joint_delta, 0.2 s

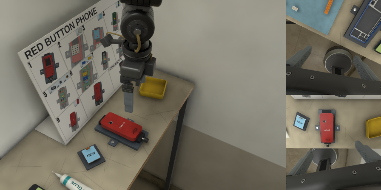R joints 98 -19 138 95 45 4 -165, 525 -302 161, 0 0 -100, 0 -100 0, 110. L joints 28 -6 8 80 -28 -109 22, 571 225 117, 0 0 -100, 0 -100 0, 110. Torso joints 945. Base. Camera 386 209 654, 17 -71 -69, -96 -26 4

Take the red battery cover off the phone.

R500499500498500501502500 L501501500498500501500500 B500500500
